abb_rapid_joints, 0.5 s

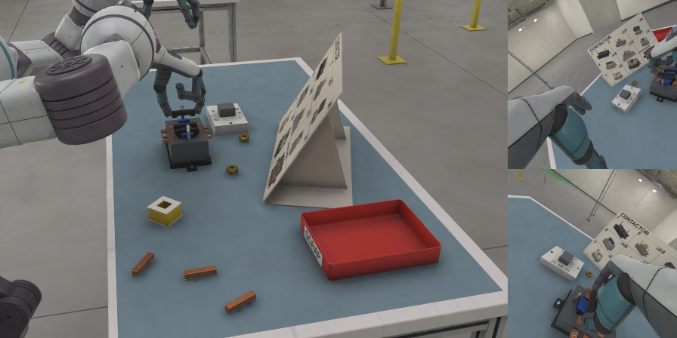R joints 138 1 -88 107 65 -85 87, 582 312 112, 0 1 -100, 93 36 1, 32, tips 22 21 153, 22 94 155, 9 54 84. L joints 24 71 63 115 84 -107 8, 465 627 240, 0 0 -100, -100 0 0, 119, tips 21 14 152, 30 -130 154, 6 -130 154. Torso joints 287. Base. Camera 949 -972 676, -13 86 -49, 99 15 0
T_ROB_R: MoveAbsJ [138.2,1.4,-88.2,106.9,65.2,-85.0,86.9], vmax, fine, tool0;
T_ROB_R: g_MoveTo 32.4;
T_ROB_R: Set_thumb [21.6,21.2,153.1];
T_ROB_R: Set_index [21.8,94.1,154.7];
T_ROB_R: Set_middle [8.8,53.9,83.7];
T_ROB_L: MoveAbsJ [24.4,70.7,63.5,115.4,83.9,-107.3,8.2], vmax, fine, tool0;
T_ROB_L: g_MoveTo 119.0;
T_ROB_L: Set_thumb [21.4,13.5,151.9];
T_ROB_L: Set_index [29.9,-129.6,153.6];
T_ROB_L: Set_middle [5.8,-130.1,154.5];
Set_torso [287.2];
Set_base [0.0,0.0,0.0];

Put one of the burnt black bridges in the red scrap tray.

T_ROB_R: MoveAbsJ [139.2,9.7,-86.1,110.2,67.8,-84.6,81.6], vmax, fine, tool0;
T_ROB_R: g_MoveTo 17.6;
T_ROB_R: Set_thumb [22.7,36.0,151.1];
T_ROB_R: Set_index [23.4,80.4,152.8];
T_ROB_R: Set_middle [8.8,55.0,79.4];
Set_base [0.0,-0.2,0.0];
